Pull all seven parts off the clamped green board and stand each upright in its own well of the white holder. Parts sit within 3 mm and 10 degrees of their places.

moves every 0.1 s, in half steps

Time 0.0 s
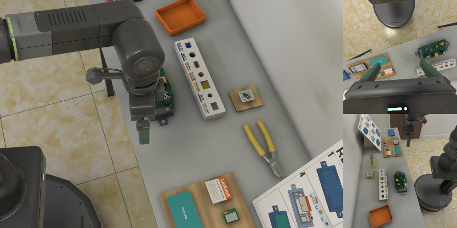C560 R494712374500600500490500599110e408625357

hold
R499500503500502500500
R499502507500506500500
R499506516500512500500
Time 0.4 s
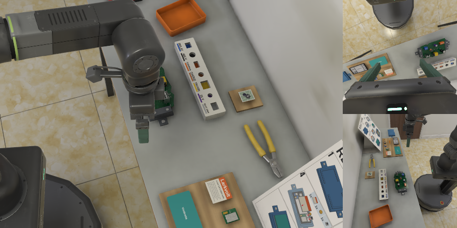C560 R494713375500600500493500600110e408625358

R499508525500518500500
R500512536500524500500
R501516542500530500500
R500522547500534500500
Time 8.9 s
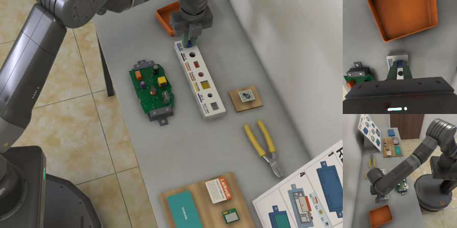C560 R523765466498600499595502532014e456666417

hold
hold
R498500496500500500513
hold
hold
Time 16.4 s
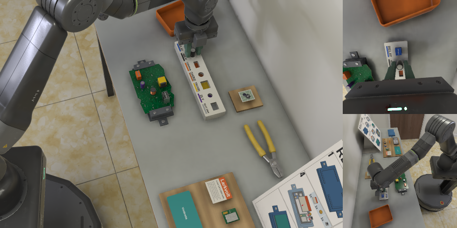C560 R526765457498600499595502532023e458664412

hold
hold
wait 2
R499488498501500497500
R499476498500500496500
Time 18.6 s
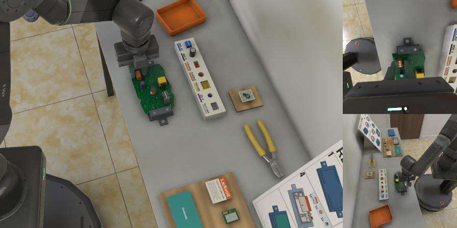C560 R487763437500600500595500532023e434640397

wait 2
R499498498
hold
R499498498500500500477
hold
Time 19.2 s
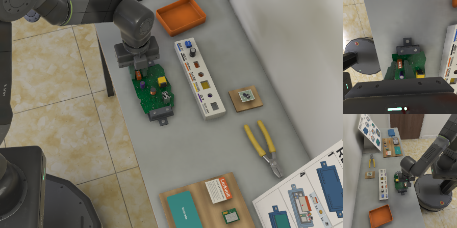C560 R487764437500600500595500532023e434641398

hold
hold
hold
hold
R499496498498500505500
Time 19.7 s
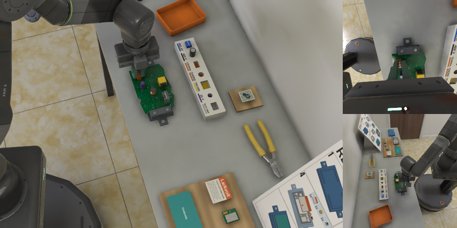C560 R487764437499600500595501532011e434641398

R499490498497500508500
R499478498498500510500
R502466499497500508500
R509466500499500503500
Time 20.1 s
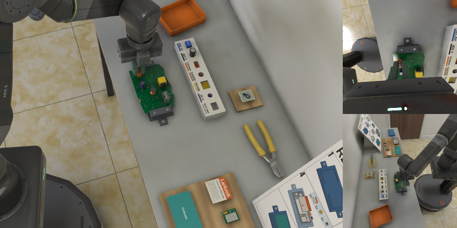C560 R488759437493600498594507532011e435641397

R520474504500500496500
R539482508502500495500
R560488513502500495500
R579496520
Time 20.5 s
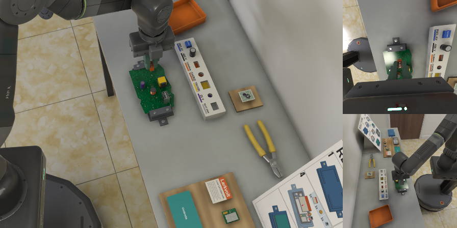C560 R498756440497600499595504532011e438642397

R592500524
R598502523
R596500522
R583500520
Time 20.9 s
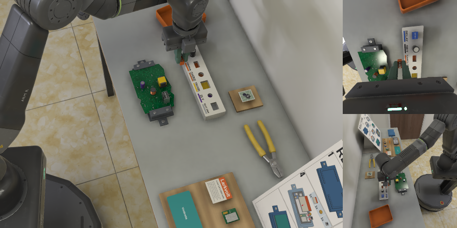C560 R520757446496600498595504532011e451652403

R568500516
R546498511
R527498505
R512498501
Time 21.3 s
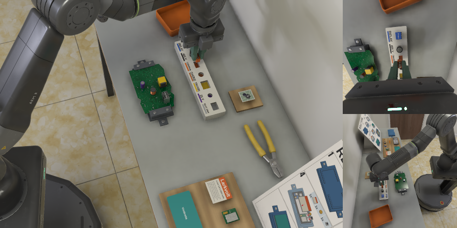C560 R529757448497600499595504532011e458659406

hold
hold
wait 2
R497504499
R497510499
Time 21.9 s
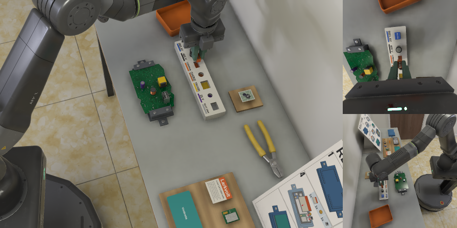C560 R529757448497600499595503532011e458660407

R499516498
R499518498
R499518498
R497518499
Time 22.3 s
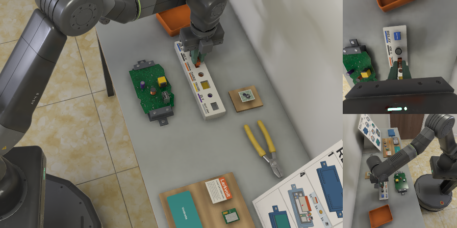C560 R529761449497600499595503532011e459661407

R497516499
R499512498
R499508498
R499504498
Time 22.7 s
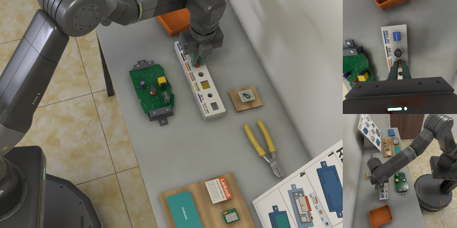C560 R529765449497600499595503532011e460663408

hold
hold
R496500497502500499519
hold
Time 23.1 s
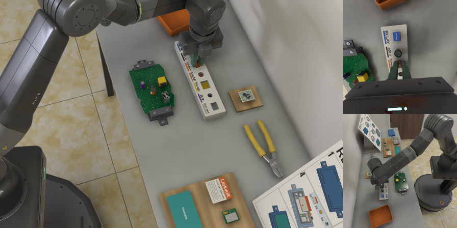C560 R529765449497600499595503532011e460662408

hold
hold
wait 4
R499496498
hold
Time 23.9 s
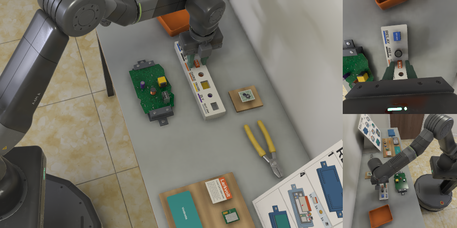C560 R529765449497600499595503532030e460662408

hold
R499490498501500497500
R499480498502500495500
R489470492
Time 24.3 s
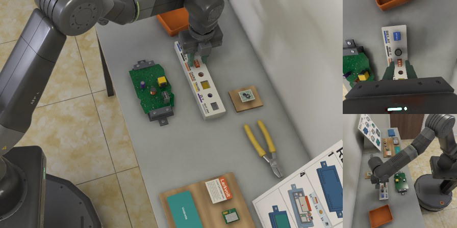C560 R529763449499600500595501532030e459661407

R477466485
R461474475
R447486464
R435494454
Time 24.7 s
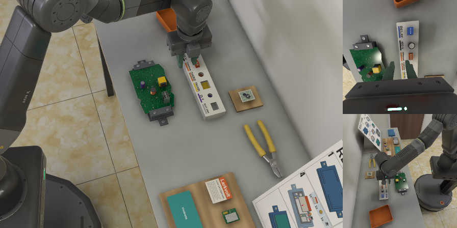C560 R520758442500600500595500532030e452653403

R426496449
R431498454
R443498461
R462500472
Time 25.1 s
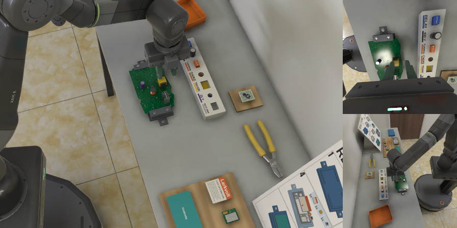C560 R506758433500600500595500532030e443644396

R476504483500500500500
R488514493
R494524496
R499526498
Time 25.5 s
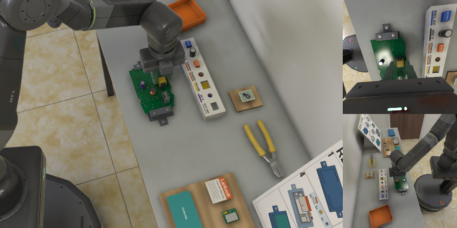C560 R504762431500600500595500532030e442643395

R499518498
R499508498
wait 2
R499498498500500500470
hold
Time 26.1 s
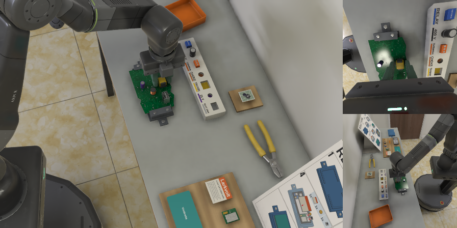C560 R504764431500600500595500532030e444644396

hold
hold
hold
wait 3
R497492499498500505500
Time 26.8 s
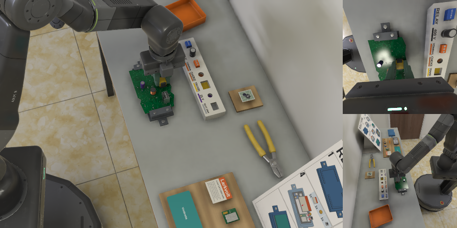C560 R504764431500600500595500532020e444644397

R497486499497500508500
R499476498496500511500
R501466497496500511500
R508472498499500503500
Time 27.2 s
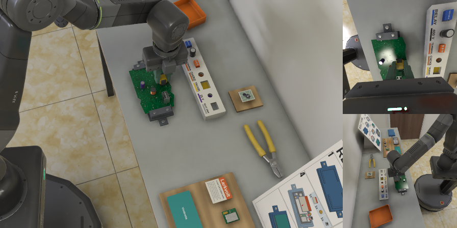C560 R504760431493600498594507532020e445645396

R519488497502500495500
R540496496502500495500
R560500495502500495500
R579504497
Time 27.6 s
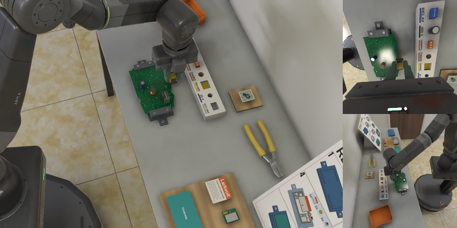C560 R513759431496600499595504532020e448647396

R589502496501500497500
R582502495501500497500
R569500495
R547498497
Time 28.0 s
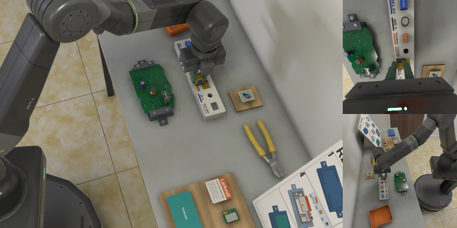C560 R531760431498600499595503532020e459655398

R528498498
R510498497
hold
hold
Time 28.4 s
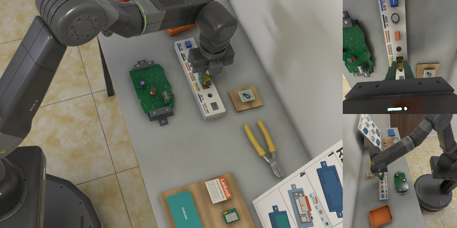C560 R535760431498600499595502532020e461657398

R497502499
R498508501
R499512498
R499514498
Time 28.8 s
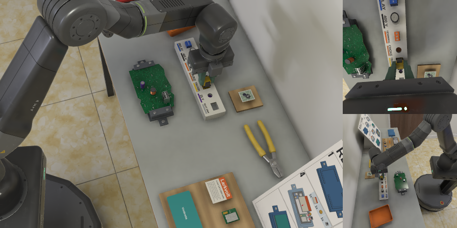C560 R535762431498600499595502532020e462658399

R499512498
R497510499
R499508498
R499506498
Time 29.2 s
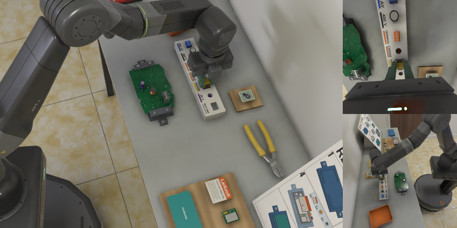C560 R535765431498600499595502532020e463659399

hold
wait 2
R499498498500500500510
R499498498500500500506
hold
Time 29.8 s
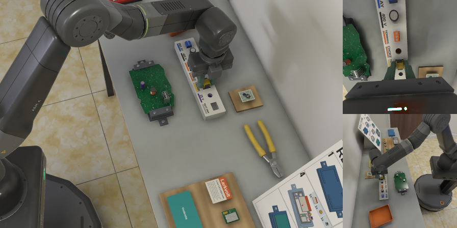C560 R535765431498600499595503532030e463659400

hold
hold
hold
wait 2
R499490498501500497500
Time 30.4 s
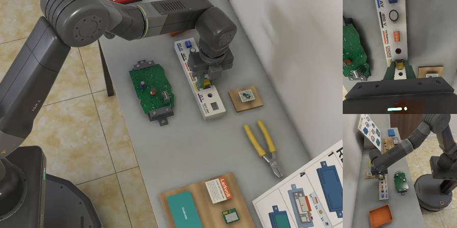C560 R535765431498600499595502532026e463659400

R497478499502500495500
R492462497
R487452495
R471458492
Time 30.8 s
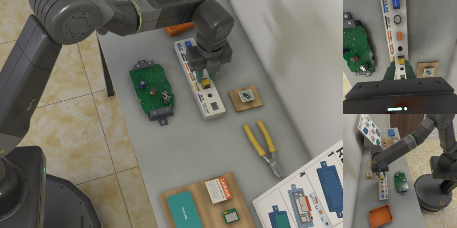C560 R533757431500600500595500532026e459655397

R453472490
R436486487
R423494484
R418498482
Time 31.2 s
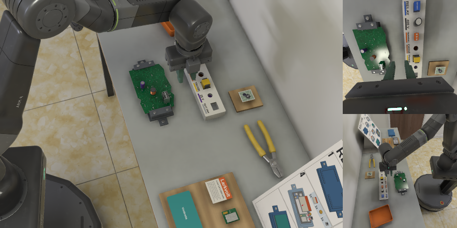C560 R519754428500600500595500532026e450646394

R416498483
R421500483
R428504484
R445514487
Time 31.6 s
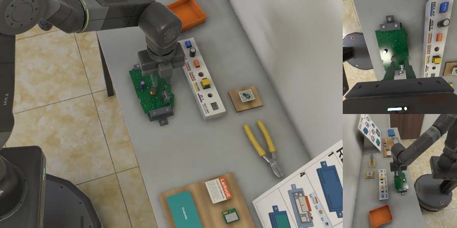C560 R502755424500600500595500532026e439639390

R460524491
R478532495
R492536497
R496530497
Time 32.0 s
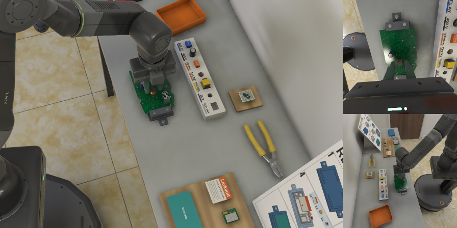C560 R498763424500600500595500532026e439640391

R499518498
R499506498
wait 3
R499498498500500500474
hold
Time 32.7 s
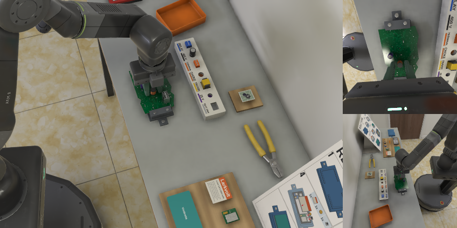C560 R498764424500600500595500532026e440641392

hold
hold
hold
hold
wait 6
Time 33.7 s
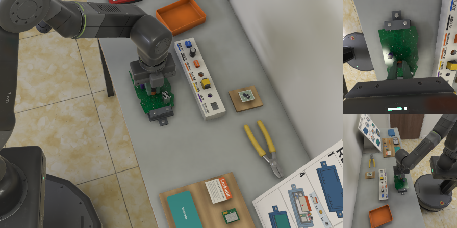C560 R498764424500600500595500532013e440641392

R499494498500500504500
R500488500498500510500
R500476500496500511500
R500466500497500508500
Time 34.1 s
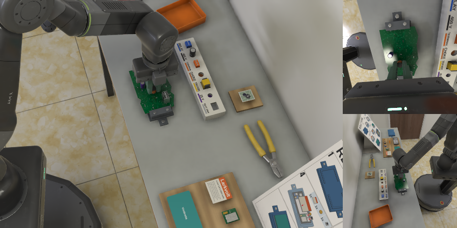C560 R498761424494600498595506532013e441641392

R505470502501500502500
R516486506503500496500
R531494514502500495500
R548498521502500495500
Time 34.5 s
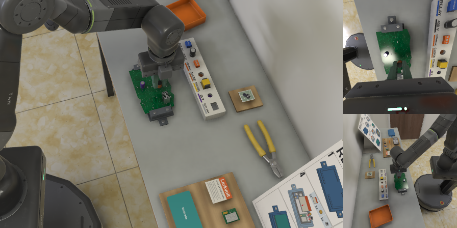C560 R504759426496600499595504532013e442641392

R563500529
R574498533
R579498535
R577498534
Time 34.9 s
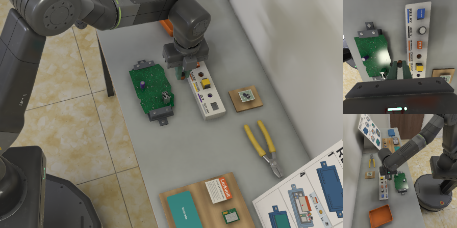C560 R520759434496600499595504532013e451649398

R566498530
R554498525
R538498515
R522498509
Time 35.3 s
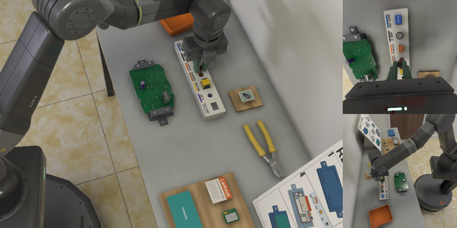C560 R531759439496600499595504532013e459657402

R508496503
hold
R499498498
hold
R499500498
